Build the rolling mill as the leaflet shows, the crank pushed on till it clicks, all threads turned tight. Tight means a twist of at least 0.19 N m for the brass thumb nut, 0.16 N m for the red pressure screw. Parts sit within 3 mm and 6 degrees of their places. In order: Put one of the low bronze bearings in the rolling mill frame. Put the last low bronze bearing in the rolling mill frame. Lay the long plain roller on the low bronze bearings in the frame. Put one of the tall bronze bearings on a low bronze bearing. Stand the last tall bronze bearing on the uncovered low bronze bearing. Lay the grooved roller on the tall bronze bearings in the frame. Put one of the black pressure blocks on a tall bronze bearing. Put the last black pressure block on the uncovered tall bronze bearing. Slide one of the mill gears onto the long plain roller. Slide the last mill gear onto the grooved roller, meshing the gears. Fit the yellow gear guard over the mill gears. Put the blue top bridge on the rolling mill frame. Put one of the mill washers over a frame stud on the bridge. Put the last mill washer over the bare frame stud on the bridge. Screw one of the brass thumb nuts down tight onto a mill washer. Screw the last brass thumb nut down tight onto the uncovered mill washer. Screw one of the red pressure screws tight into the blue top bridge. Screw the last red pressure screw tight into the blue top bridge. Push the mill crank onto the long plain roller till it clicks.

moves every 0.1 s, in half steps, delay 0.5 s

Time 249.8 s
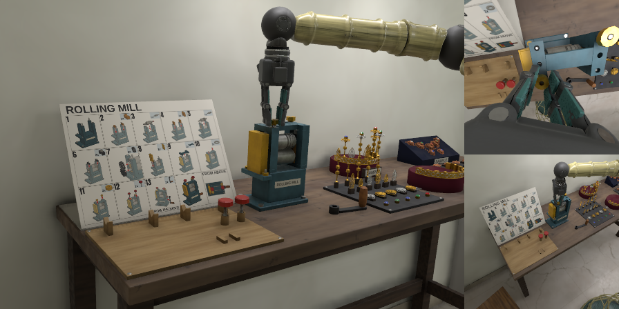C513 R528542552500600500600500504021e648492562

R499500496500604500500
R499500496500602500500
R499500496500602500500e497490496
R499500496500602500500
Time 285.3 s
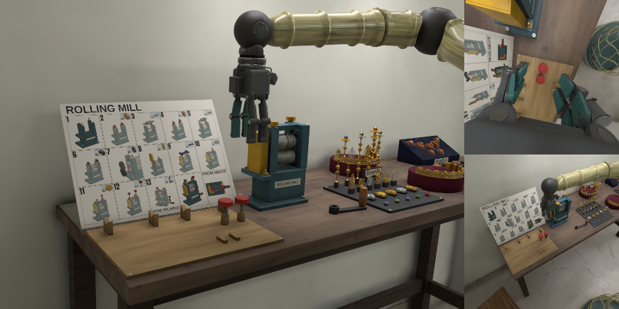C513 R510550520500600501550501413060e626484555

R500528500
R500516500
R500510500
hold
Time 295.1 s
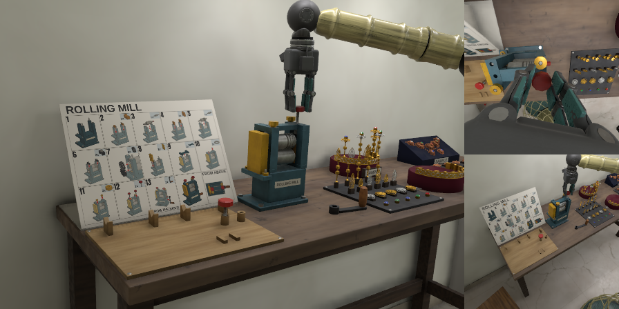C513 R546535572501600501599499513033e664500565

R500502498502604502500
R500502498502604502500
R500502498502604500500
R500502498502604500500e502498500
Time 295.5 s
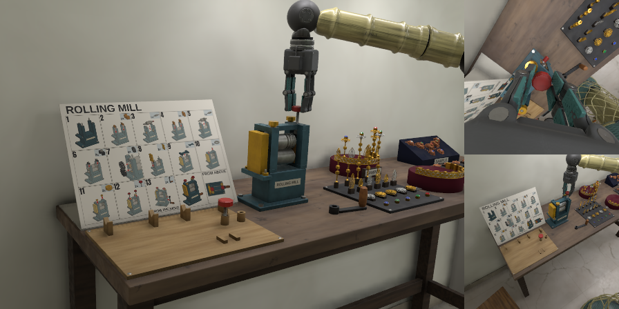C513 R546535572501600500580499441033e664499565

R500502498502604500500
R500502498502604500500
R500502498502604500500
R500502498502604500500e502498500
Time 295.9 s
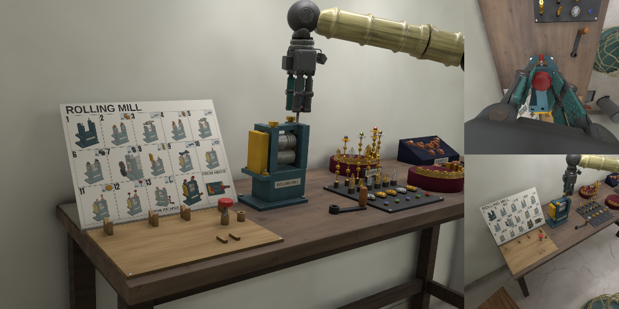C513 R546535572501600500516500401033e665498565

R500502498502600500500
R500502498502586500500
R500502498502566498510
R500502498502536498509
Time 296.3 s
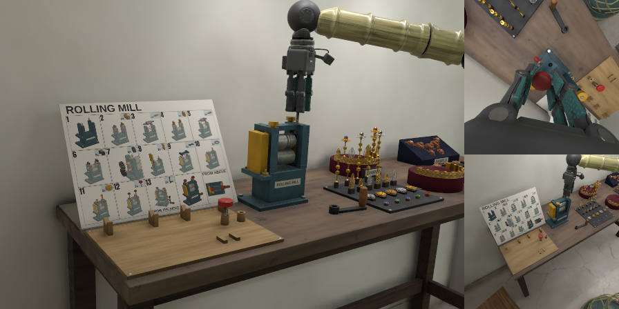C513 R546535572500600500435500424033e665496564

hold
hold
R500496498500492500500
R500498498500468500500
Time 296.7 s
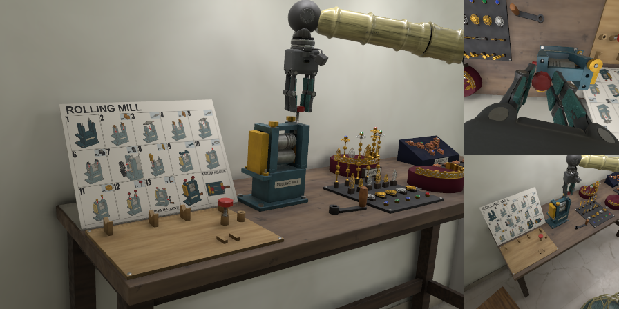C513 R546535572500600500403500477038e665496564

R500500498500440500500
R500500498500416500500
R500498498500402500500e496510503
R500498498500396500500
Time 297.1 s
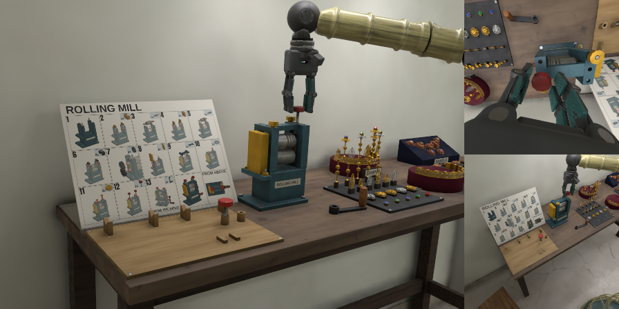C513 R546536572501600500402501481042e665495564

R502500498498396500500
R502500498498396500500
R500498498500396500500
R500498498500396500500
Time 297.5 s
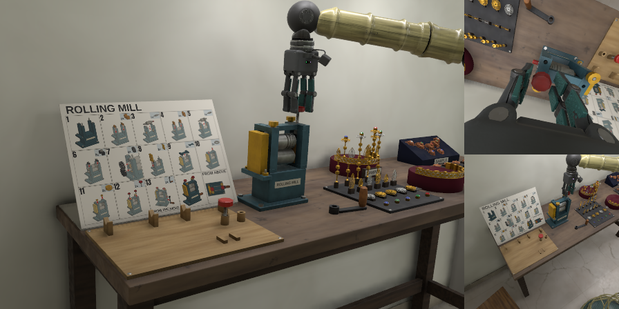C513 R546535572501600501423501436042e665496564

R500498498500396500500e496510503
R500498500500396500500
R500500500500396500500
R500498498500396500500
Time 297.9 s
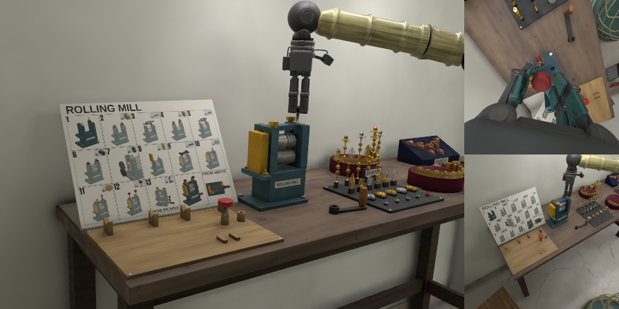C513 R546536572500600500491500400042e665498565

R499498496500394500500
R500500498500394500500
R500500498500396500500e496510503
R500500498500396498500
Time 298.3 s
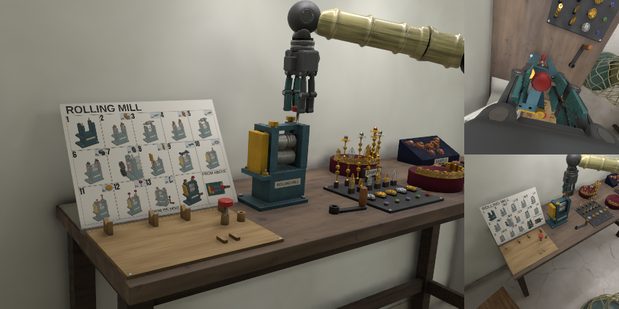C513 R546535572500600500563500423042e665499565

R500500498500396498500
R500498498500396500500
R500498498500396500500
R500498498500402500500
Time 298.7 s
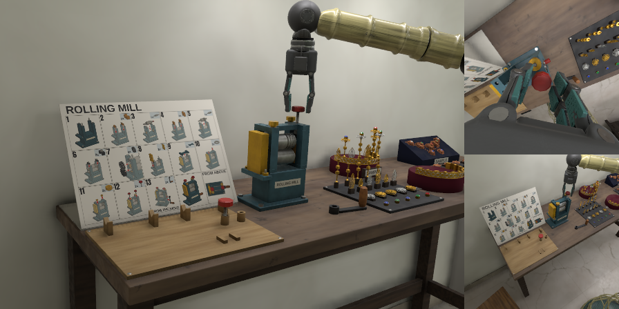C513 R546535572500600500600500490042e665500565

R500498498500416500500
R500498498500438500460e498510502
R500498498500470500460
R500500500500492500462
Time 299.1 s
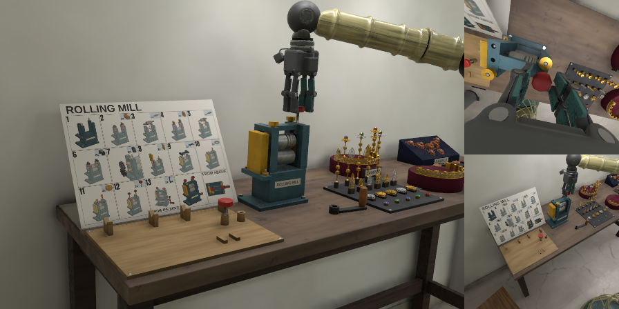C513 R546535572500600500577499563042e664501565

hold
hold
hold
hold
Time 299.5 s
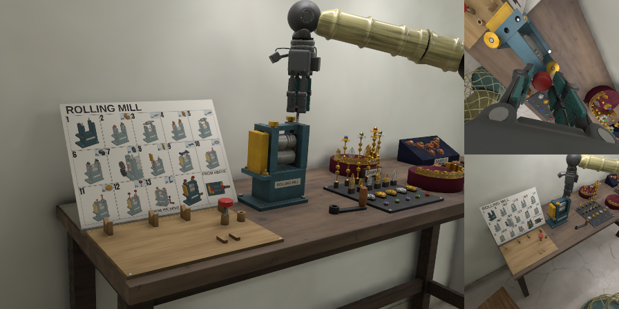C513 R546535572500600501533499594033e664502566

hold
R500500498500528500500
R500500498500558500500
R500500498500582500500
R500500498500596500500
R500500498500602500500
R500500498500604500500
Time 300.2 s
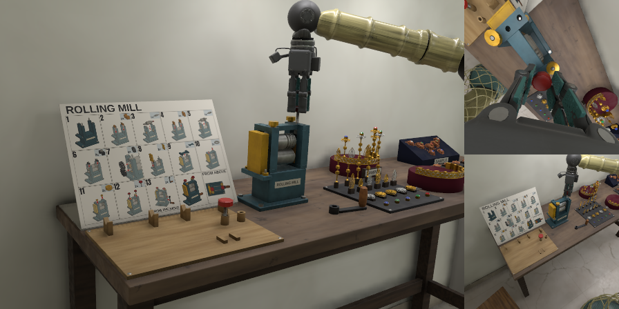C513 R546535572500600501532499595033e664502566

R500500498502604500500
R500500498502604500500e500500500
R500500500500604500500
R500500500500604500500
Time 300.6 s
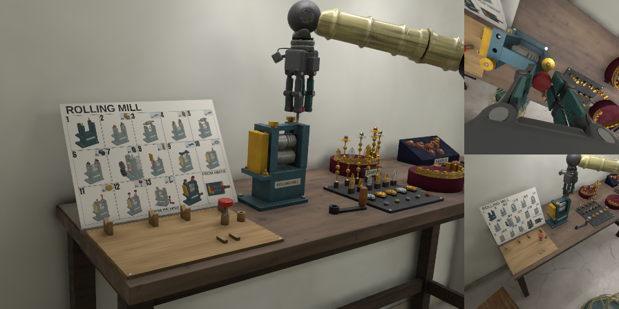C513 R546535572500600500578499563033e664501565

R500500498502606500500
R500500498502606500500
R500500498502604500500
R502500498502604500500e500500500
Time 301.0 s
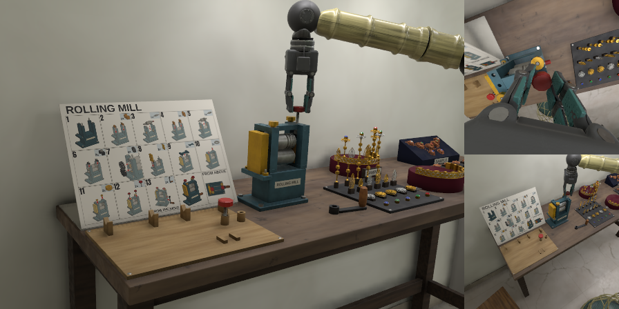C513 R546535572500600500600500490033e664500565

R502500498502604500500
R502500498502604500500
R502500498502604500500
R502500498502606500500
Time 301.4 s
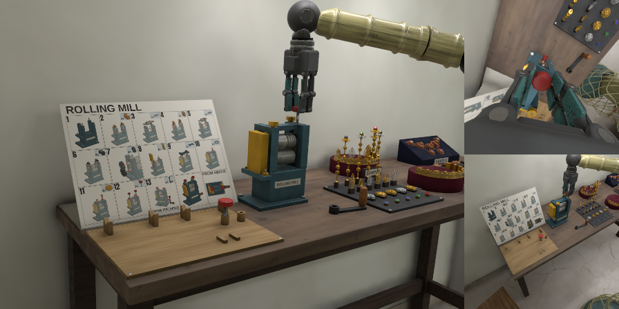C513 R546535572500600500563500422033e665499565

R502500498502606500500
R502500498502604500500e502500500
R501500496502600498500
R499500496502586498500
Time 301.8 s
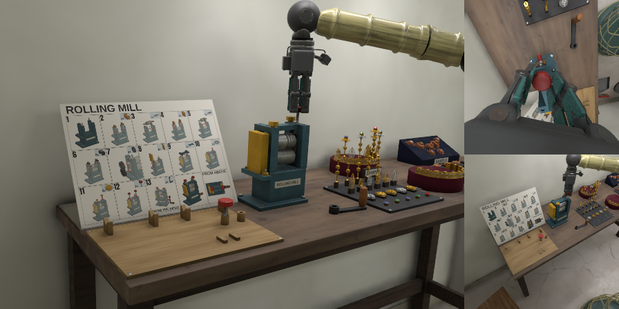C513 R546535572500600500490500400033e665498565

R499500496502568498510
R499500496502538498509
hold
R500498498500500500500
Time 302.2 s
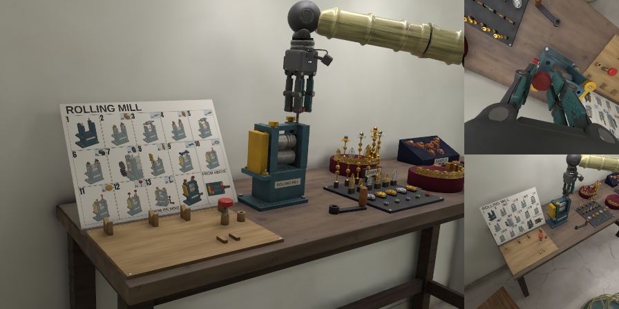C513 R546535572500600500417500444033e665497564

R502498500500494500500
R502498500500470500500
R500498498500442500500
R500500498500418500500
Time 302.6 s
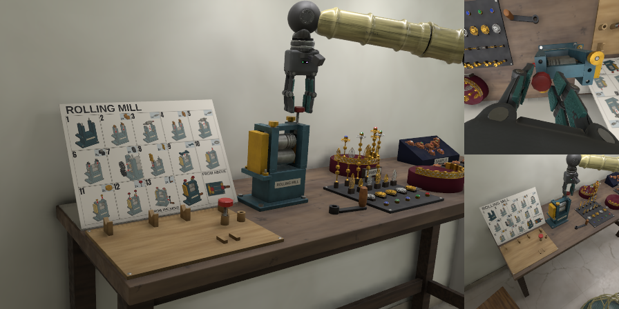C513 R546536572500600500402500481042e665496564

R500500498500402500500
R500498498500396500500e496510503
R500498498500396500500
R500500498500396498500
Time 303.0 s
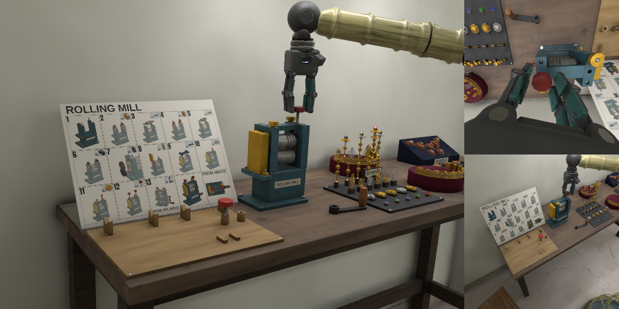C513 R546536572500600500404501472042e665496564

R500498498500396498500
R500498498500396500500
R500500500498396500500
R500500500498396500500e496510503
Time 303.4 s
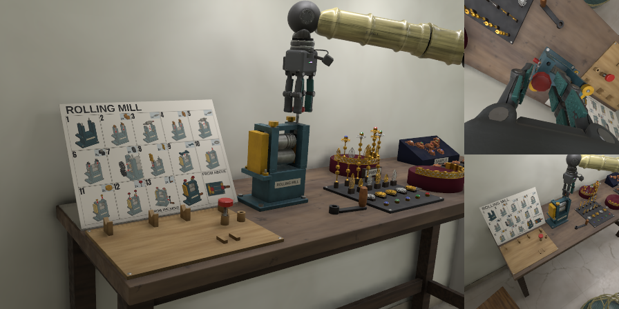C513 R546536572500600501443501418042e665497564

R500498498500396500500
R500500498500394500500
R500498498500394500500
R500498498500396500500
